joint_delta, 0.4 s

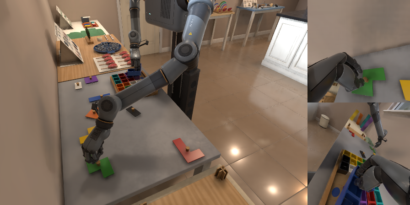R joints -46 75 -37 126 -64 -2 79, 169 -174 108, 6 8 -99, 59 80 10, 0, tips 16 38 123, 24 54 125, 6 54 124, -14 43 56. L joints 40 34 -59 55 21 -43 70, 699 283 71, 0 0 -100, -94 -33 0, 15, tips 17 -31 123, 25 -63 124, 6 -62 124, -13 -40 66. Torso joints 889. Base. Camera 801 772 674, -50 -62 -61, -77 63 0

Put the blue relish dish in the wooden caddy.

R569513454470397624504500t505530485i499483492m500485492r500500500 L499488498479490509509500t500500500i500500500r500500500 T499 B500500500
